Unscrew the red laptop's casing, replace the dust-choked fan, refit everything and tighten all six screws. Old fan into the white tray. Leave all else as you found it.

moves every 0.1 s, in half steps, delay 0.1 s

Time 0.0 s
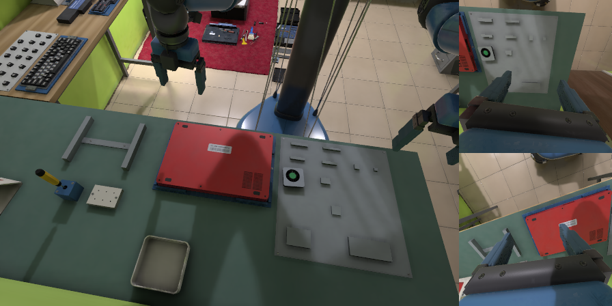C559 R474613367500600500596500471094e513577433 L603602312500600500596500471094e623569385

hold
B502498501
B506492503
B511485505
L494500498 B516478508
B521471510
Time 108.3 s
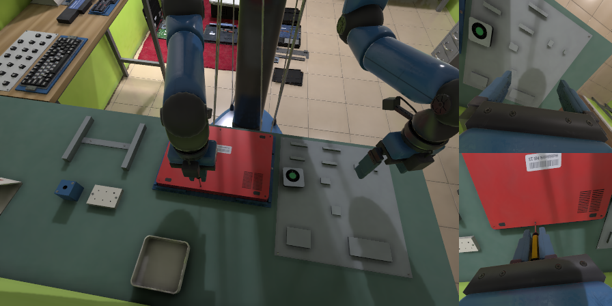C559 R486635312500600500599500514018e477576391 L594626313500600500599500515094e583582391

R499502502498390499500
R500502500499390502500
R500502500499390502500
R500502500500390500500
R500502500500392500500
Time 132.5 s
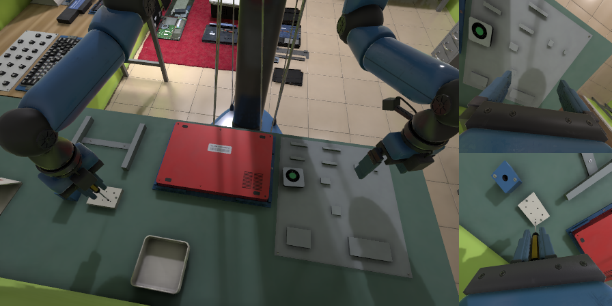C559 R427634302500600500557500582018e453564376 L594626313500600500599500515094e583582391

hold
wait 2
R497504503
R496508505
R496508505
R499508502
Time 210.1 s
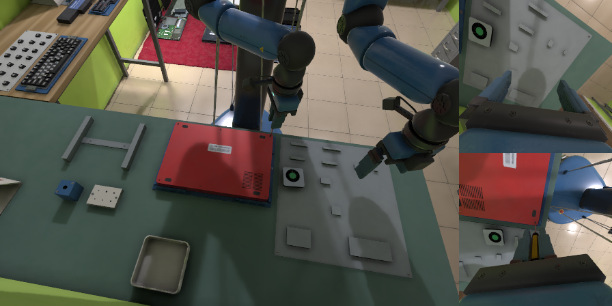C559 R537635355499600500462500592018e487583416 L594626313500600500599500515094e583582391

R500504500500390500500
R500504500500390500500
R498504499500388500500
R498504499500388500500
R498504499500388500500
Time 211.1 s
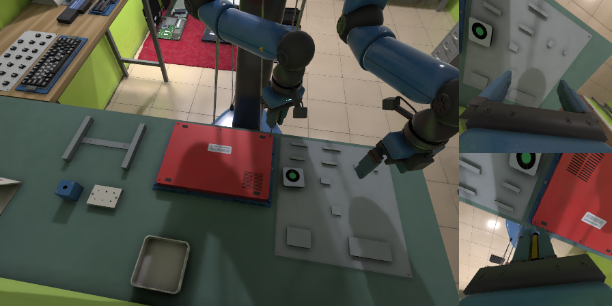C559 R537635355499600500410499456018e487583416 L594626313500600500599500515094e583582391

R500498500
R500494500501506498500
R500494500501544498500
R500498500500586500500
R500500500498606499500
R502498501498610499500
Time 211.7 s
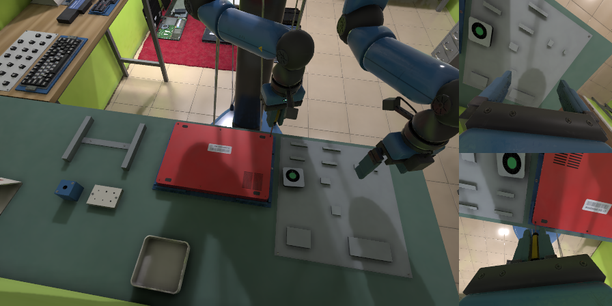C559 R537634354500600500400500498018e486583416 L594626313500600500599500515094e583582390

R501498503500608500500
R502500501500608500500
R501500498500610500500
R500500500500610500500
R500500500500608500500
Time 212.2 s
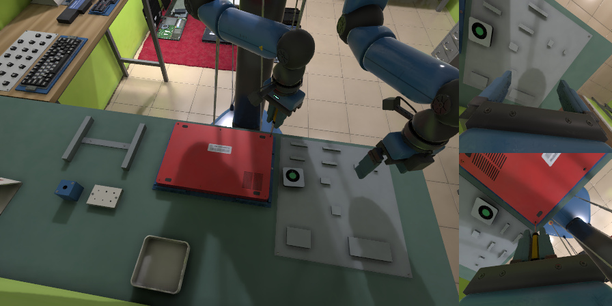C559 R537634354500600499440501580018e487583416 L595626313500600500599500515094e583582391

R500500500500608500500
R500498500500608500500
R500498500500608500500
R501500498500610500500
R499500497500610500500
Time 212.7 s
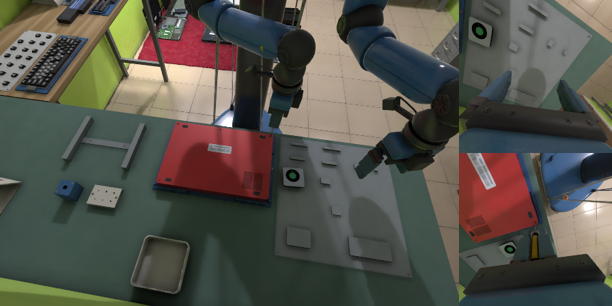C559 R537634354499600500548501588018e487583416 L594626313500600500599500515094e583582391

R498498499498610499500
R500498500498610499500
R499500502500608500500
R499500502500608500500
R498500499498608499500
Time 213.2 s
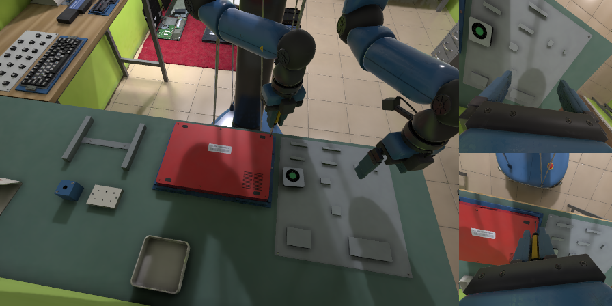C559 R537634354499600500599501513018e487583416 L594626313500600500599500515094e583582391

R498500499498610499500
R500500500501610498500
R499498502501610498500
R499498502500608500500
R499500502500608500500
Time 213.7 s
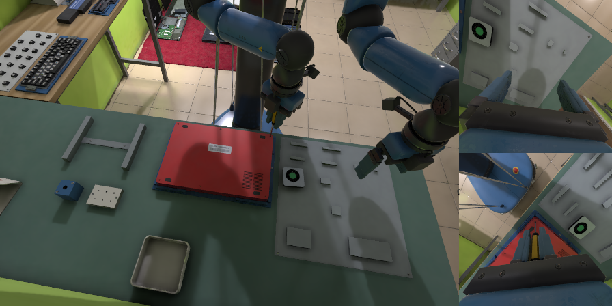C559 R537634354500600500561500421018e487583416 L594626313500600500599500515094e583582391

R500500500498610499500
R500500500498610499500
R501500503500608500500
R501502503500600500500
R500504500500562500500
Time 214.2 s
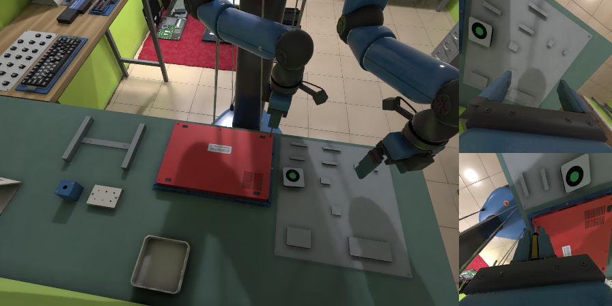C559 R537634354500600499463500407018e486584416 L594626313500600500599500515094e583582391

R500506500500514500500
R500504500500458500500
R500504500500412500500
R500504500500394500500
R500504500500390500500
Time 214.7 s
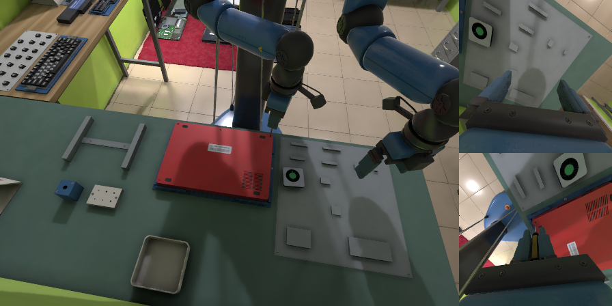C559 R537635354500600499478499402018e486583416 L594626313500600500599500515094e583582391

R500504500502388501500
R500504500502388501500
R500504500500388500500
R500504500500388500500
R500504500500388500500
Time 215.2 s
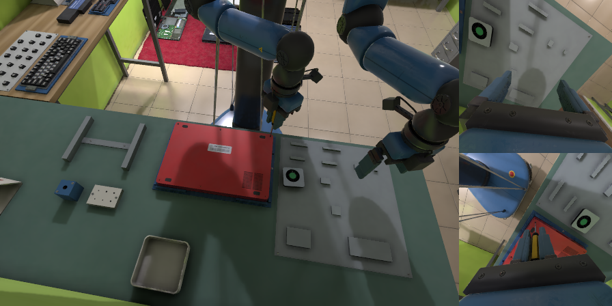C559 R537635354500600499573500432018e487583416 L594626313500600500599500515094e583582391

R500504500500388500500
R500504500500388500500
R500504500502390501500
R500504500500390500500
R500504500500388500500
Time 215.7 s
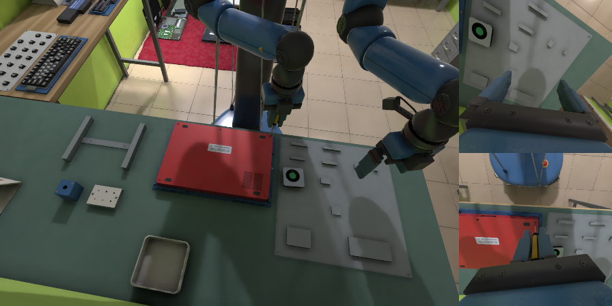C559 R537635354500600500598500518018e487583416 L594626313500600500599500515094e583582391

R500504500500388500500
R500504500499388502500
R500504500500388500500
R500504500500388500500
R500504500500388500500
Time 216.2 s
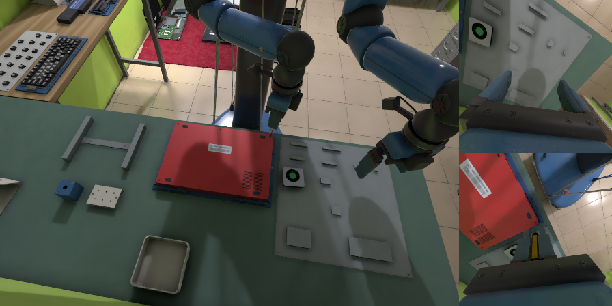C559 R537635354500600500523500597018e487583416 L594626313500600500599500515094e583582391

R500504500500390500500
R500504500500390500500
R499504502500388500500
R499504502500388500500
R499504502500388500500
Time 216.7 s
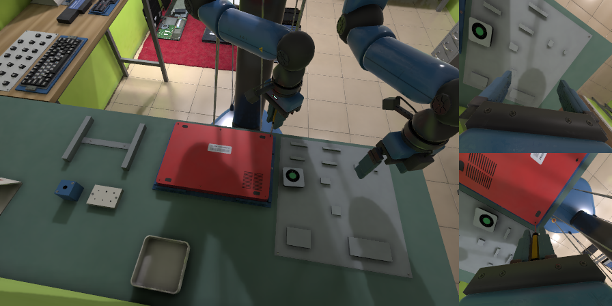C559 R537635354500600500428500569018e487583416 L594626313500600500599500515094e583582391

R499504502500388500500
R500504500500388500500
R500504500500388500500
R500504500500396500500
R500504500500434500500
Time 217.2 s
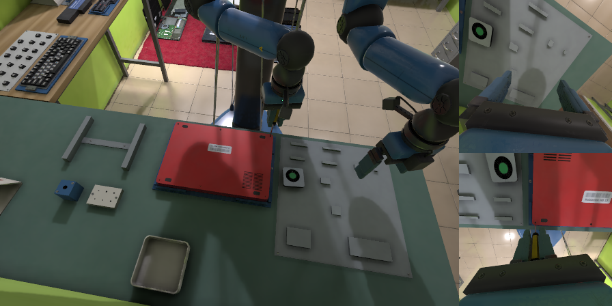C559 R537635355500600499404499473018e487583416 L594626313500600500599500515094e583582391

hold
hold
hold
R500502500
R499498502
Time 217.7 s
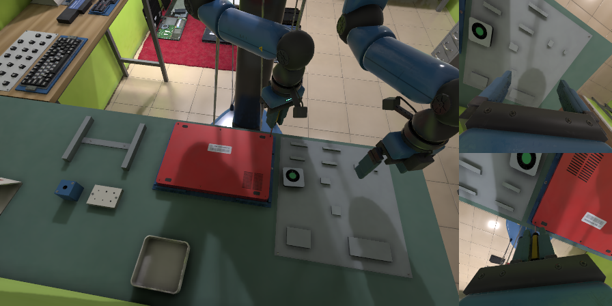C559 R537635355499600499410499456018e487583416 L594626313500600500599500515094e583582391

R499494502501506498500
R500494500500544500500
R500498500500586500500
R502500501500606500500
R500500500500610500500
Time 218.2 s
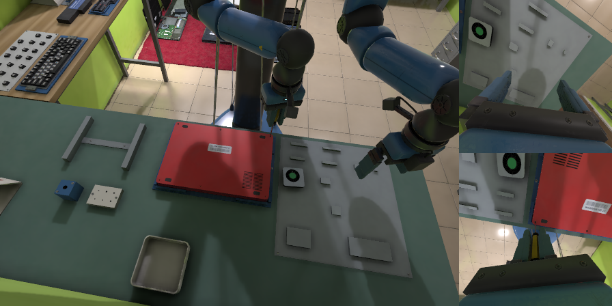C559 R537634355500600499401500488018e486584416 L595626313500600500599500515094e583582391

R500498500500608500500
R500498500500608500500
R503500499500608500500
R503500499500610500500
R500500500498610499500
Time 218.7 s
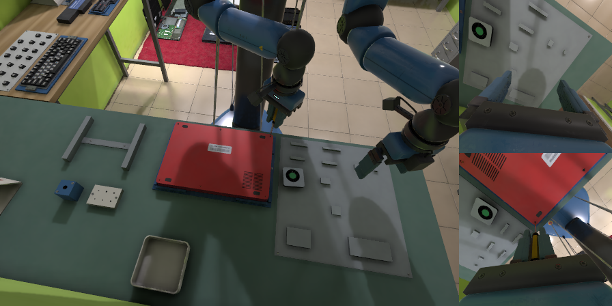C559 R537634355500600500439500579018e487583416 L594626313500600500599500515094e583582391

R500498500498608499500
R500498500500608500500
R500500500500610500500
R498500499500610500500
R498500499500610500500
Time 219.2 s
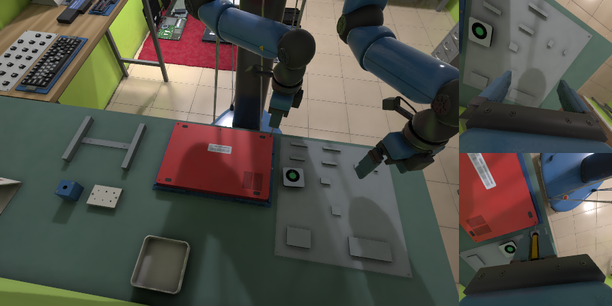C559 R537634354499600499548501588018e487583416 L594626313500600500599500515094e583582391

R500500500500610500500
R500500500498608499500
R500498500498608499500
R498498499501610498500
R498500499501610498500
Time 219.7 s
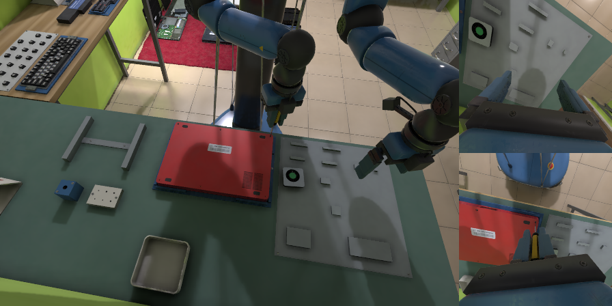C559 R537634354499600499599501514018e487583416 L594626313500600500599500515094e583582391

R500500500500608500500
R499500502500608500500
R499498502498610499500
R499498502498610499500
R499500502500608500500
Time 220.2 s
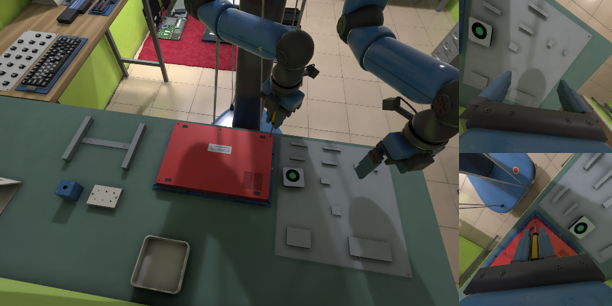C559 R537634354500600499553499415018e486583416 L595626313500600500599500515094e583582391

R499500502500608500500
R500500500500610500500
R500502500500610500500
R500502500500602500500
R501504503500562500500
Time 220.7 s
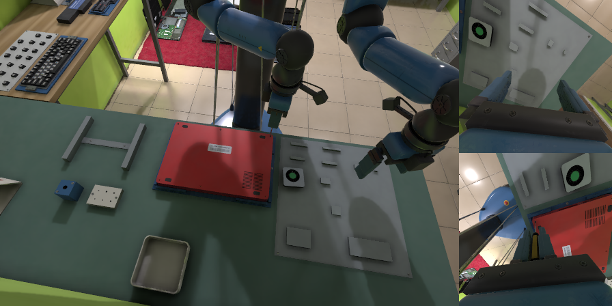C559 R537634354500600500454500411018e486583416 L594626313500600500599500515094e583582391

R501506503500514500500
R500504500500458500500
R500504500500412500500
R500504500500392500500
R500504500500388500500
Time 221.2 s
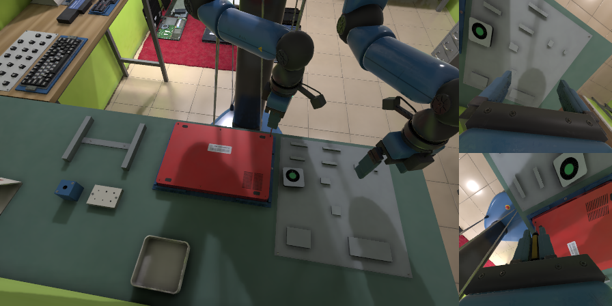C559 R537635354500600499468499405018e487583416 L594626313500600500599500515094e583582391

R500504500500388500500
R500504500500388500500
R500504500502390501500
R501504498502390501500
R500504500502388501500
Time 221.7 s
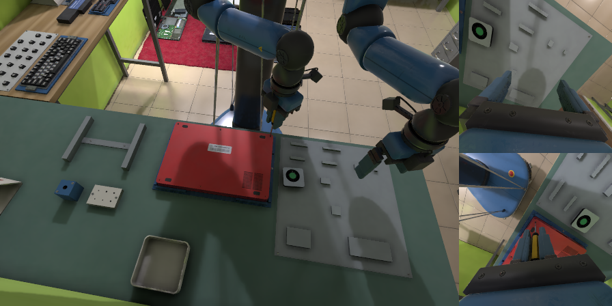C559 R537635354499600499573500431018e487583416 L594626313500600500599500515094e583582391

R500504500500388500500
R500504500500388500500
R500504500500388500500
R500504500502388501500
R500504500502388501500
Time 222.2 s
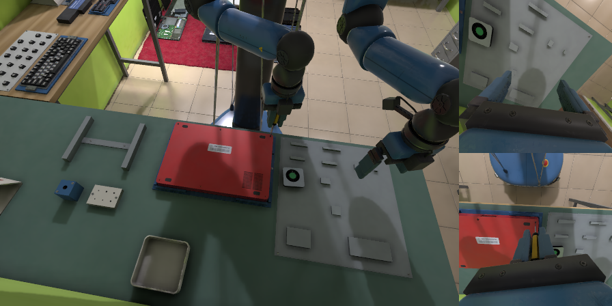C559 R537635354500600499596500529018e487583416 L594626313500600500599500515094e583582391

R499504502500388500500
R499504502500388500500
R501504503500388500500
R501504503500388500500
R499504502502390501500
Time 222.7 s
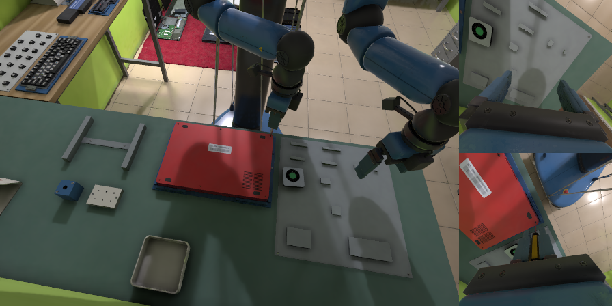C559 R537635354500600499533501594018e487583416 L594626313500600500599500515094e583582391

R499504502501390503500
R499504502499388502500
R499502502500388500500
R497502501502388501500
R497504501502388501500
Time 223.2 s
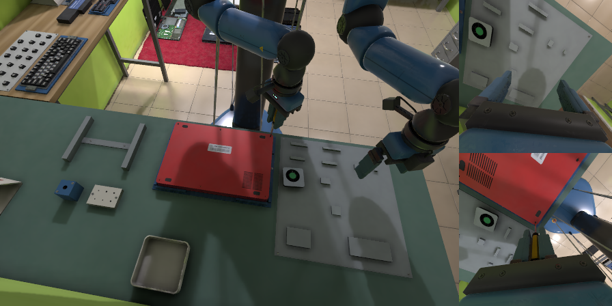C559 R537635355500600499428500569018e487583416 L595626313500600500599500515094e583582391

R497504501500388500500
R497502501500388500500
R497502501500390500500
R499502502500396500500
R500502500500436500500
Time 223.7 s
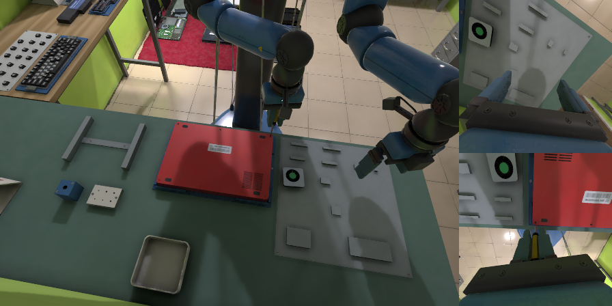C559 R537635355500600499402500482018e486584416 L595626313500600500599500515094e583582391

hold
R500502500500496500500
hold
hold
R500498500
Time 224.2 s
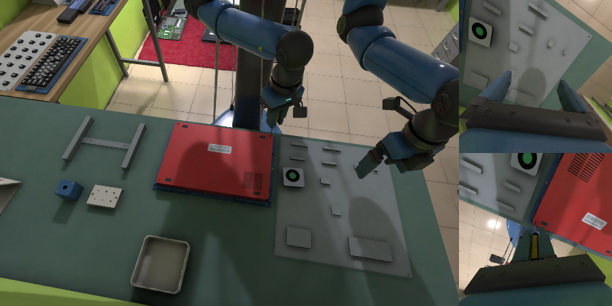C559 R537635355500600499411500455018e486584416 L594626313500600500599500515094e583582391

R500492500
R500488500
R500486500
R499484502
R499482504
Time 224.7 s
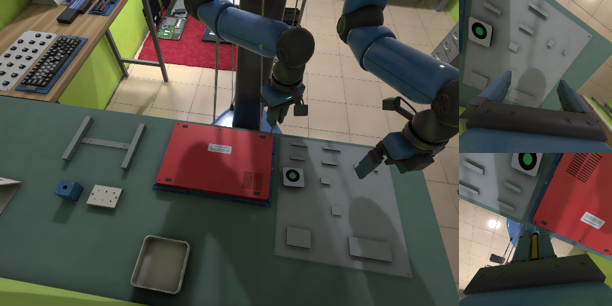C559 R537632355500600499411500455018e486584416 L594626313500600500599500515094e583582391

hold
R500496500
hold
hold
R478500491500516500500
R452500479500534500500
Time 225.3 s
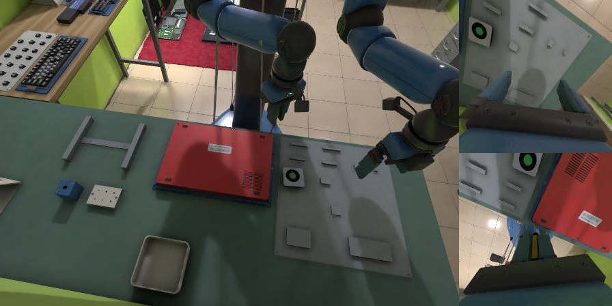C559 R536630355500600499410500456018e486584416 L595626313500600500599500515094e583582391

R428500469500550500500
R412500462500560500500
R407500458499564502500
R407500458499566502500
R407500458499566502500
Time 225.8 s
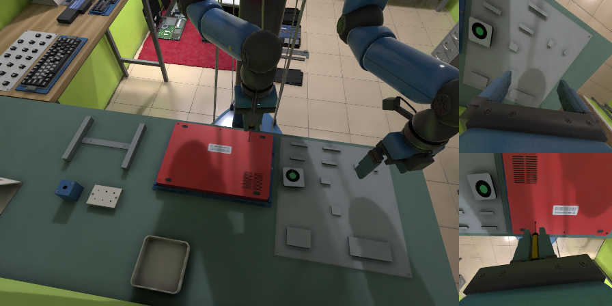C559 R515630345500600499400500507018e480584416 L594626313500600500599500515094e583582391

R407498458500566500500
R405498458500566500500
R405500458499566502500
R406500456499564502500
R407500458501564503500
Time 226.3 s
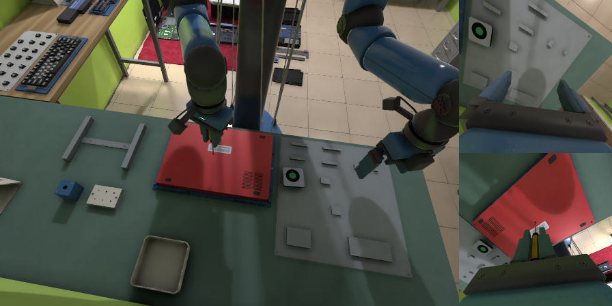C559 R491630334501600500420501560018e477584412 L595626313500600500599500515094e583582391

R408498456499566502500
R408498456499566502500
R405498458500566500500
R405498458500566500500
R407498458499564502500
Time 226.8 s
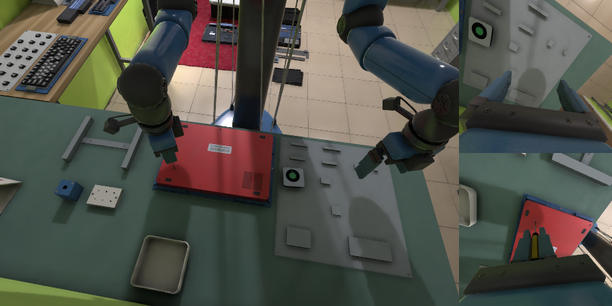C559 R463630321501600500478500597018e469579399 L595626313500600500599500515094e583582391

R407498458499564502500
R407498458499566502500
R408498456499566502500
R408504456499566502500
R411508460499564502500
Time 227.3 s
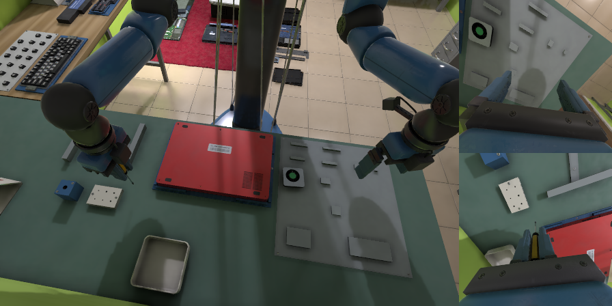C559 R437630309500600500540500592018e458571384 L594626313500600500599500515094e583582391

R425512468498554499500
R443512475498540499500
R471506486499522502500
R493500497
hold
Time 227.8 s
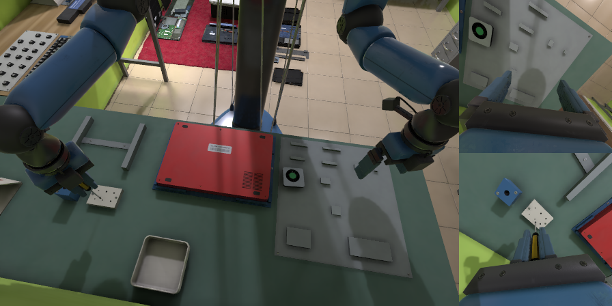C559 R421633302500600500571500570018e451563376 L594626313500600500599500515094e583582391

hold
hold
hold
hold
hold
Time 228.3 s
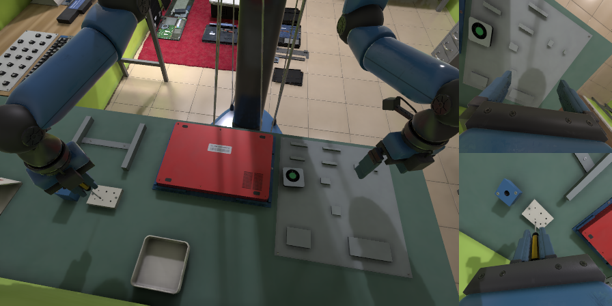C559 R421633303499600500571501571018e451563376 L595626313500600500599500515094e583582391

R497506501
R497512503
R497510501
R500508500
R500506500
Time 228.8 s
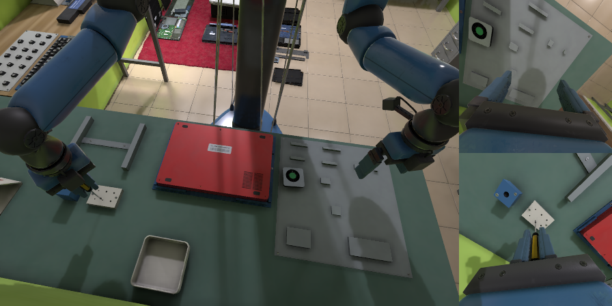C559 R421635303500600500571500571018e450562376 L594626313500600500599500515094e583582391

R500504500
R500502500
R500502500
R499502502
R500502500
